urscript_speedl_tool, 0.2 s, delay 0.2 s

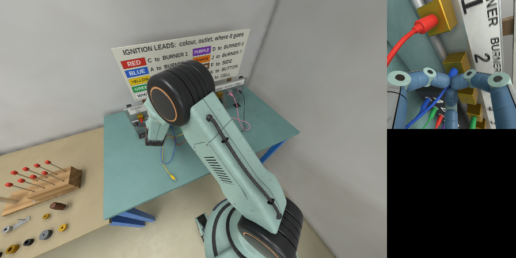R -233 558 535, -27 41 87, 62 -62 48, 5, tips 0 -11 131, 6 4 131, -11 6 132. Base. Camera 1547, 0 78 62, 100 0 0

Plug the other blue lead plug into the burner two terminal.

speedl(in_tool([-0.010, -0.006, -0.026, 0.00, 0.00, 0.00]), a=5)
rq_move(243)
set_thumb([0.000, -0.020, 0.001])
set_index([0.015, 0.009, 0.005])
set_middle([-0.025, 0.015, 0.006])
set_base([0.002, 0.000, 0.00])
